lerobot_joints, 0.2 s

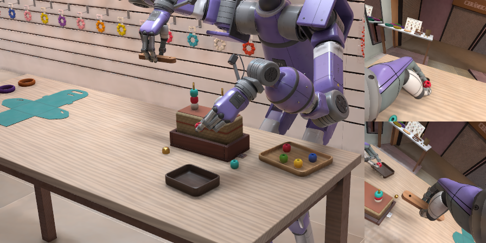R joints 148 46 -91 111 79 -85 66, 540 -131 254, 0 0 -100, 100 -1 0, 17, tips 14 31 124, 23 63 125, 6 64 125, -10 43 56. L joints 75 25 -18 97 36 -72 65, 678 137 133, 30 -67 -68, -91 -42 1, 8, tips 15 -31 124, 15 -63 125, 7 -44 63, -10 -42 56. Torso joints 326. Base. Camera 1856 1077 736, -71 -60 -36, -63 77 -5
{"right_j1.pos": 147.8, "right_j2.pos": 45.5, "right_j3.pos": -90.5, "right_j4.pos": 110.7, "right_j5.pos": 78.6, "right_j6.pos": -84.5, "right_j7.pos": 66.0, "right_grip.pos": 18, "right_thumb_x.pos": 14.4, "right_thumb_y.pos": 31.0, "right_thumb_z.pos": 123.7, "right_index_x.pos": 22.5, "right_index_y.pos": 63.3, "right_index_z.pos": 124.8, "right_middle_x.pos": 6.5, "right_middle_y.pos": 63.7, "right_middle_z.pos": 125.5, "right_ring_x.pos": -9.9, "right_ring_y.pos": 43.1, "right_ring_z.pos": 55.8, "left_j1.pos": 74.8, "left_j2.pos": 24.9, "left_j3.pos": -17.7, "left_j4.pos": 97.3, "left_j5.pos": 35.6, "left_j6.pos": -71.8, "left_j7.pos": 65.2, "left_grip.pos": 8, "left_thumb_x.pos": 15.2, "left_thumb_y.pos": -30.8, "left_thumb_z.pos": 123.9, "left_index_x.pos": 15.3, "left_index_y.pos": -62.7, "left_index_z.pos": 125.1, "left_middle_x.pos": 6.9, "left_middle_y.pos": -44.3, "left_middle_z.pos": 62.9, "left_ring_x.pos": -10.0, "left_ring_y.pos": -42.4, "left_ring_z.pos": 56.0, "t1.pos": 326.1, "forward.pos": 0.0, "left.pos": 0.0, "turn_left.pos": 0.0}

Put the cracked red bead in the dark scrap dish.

{"right_j1.pos": 147.8, "right_j2.pos": 45.6, "right_j3.pos": -90.5, "right_j4.pos": 110.7, "right_j5.pos": 78.6, "right_j6.pos": -84.5, "right_j7.pos": 66.0, "right_grip.pos": 3, "right_thumb_x.pos": 16.9, "right_thumb_y.pos": 49.1, "right_thumb_z.pos": 117.6, "right_index_x.pos": 22.2, "right_index_y.pos": 54.1, "right_index_z.pos": 121.9, "right_middle_x.pos": 5.8, "right_middle_y.pos": 56.3, "right_middle_z.pos": 122.9, "right_ring_x.pos": -9.9, "right_ring_y.pos": 42.7, "right_ring_z.pos": 56.2, "left_j1.pos": 77.8, "left_j2.pos": 21.5, "left_j3.pos": -20.3, "left_j4.pos": 84.8, "left_j5.pos": 30.7, "left_j6.pos": -65.2, "left_j7.pos": 62.6, "left_grip.pos": 0, "left_thumb_x.pos": 16.1, "left_thumb_y.pos": -41.5, "left_thumb_z.pos": 121.0, "left_index_x.pos": 17.0, "left_index_y.pos": -52.8, "left_index_z.pos": 122.7, "left_middle_x.pos": 6.8, "left_middle_y.pos": -44.3, "left_middle_z.pos": 62.9, "left_ring_x.pos": -10.0, "left_ring_y.pos": -42.5, "left_ring_z.pos": 55.9, "t1.pos": 326.2, "forward.pos": -0.1, "left.pos": 0.1, "turn_left.pos": 0.0}
